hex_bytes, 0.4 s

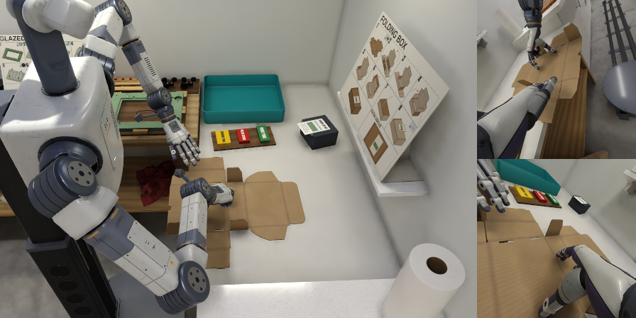R -68 1031 864, -7 99 12, 72 -3 70, 96, tips 15 -12 123, 24 106 124, 7 106 126, -10 40 66, -22 39 60. L -230 1011 1105, 1 100 2, -63 -1 77, 28, tips 56 -104 74, 26 -141 100, 5 -153 102, -18 -145 97, -39 -120 88. Base. Camera 1854, 1 68 73, 100 -1 0

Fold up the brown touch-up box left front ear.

7EC7F58C780080080000080080080080080080080080080080080080080080080098C90380A7797D76F6B3D800800800800800800800800800800800800800800800800800800
